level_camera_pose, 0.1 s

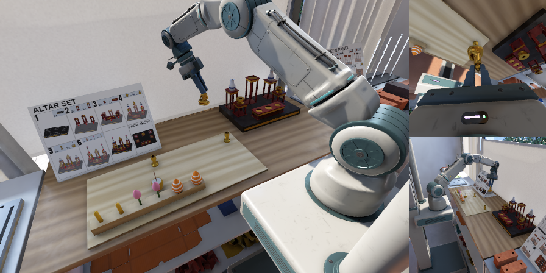R -25 341 776, 44 88 -18, 36 1 93, 12. Base. Camera 587, -4 60 80, 100 6 0
R494585444544588482536501593012 B500500500

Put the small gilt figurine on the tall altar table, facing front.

R504584455547588490521500598009
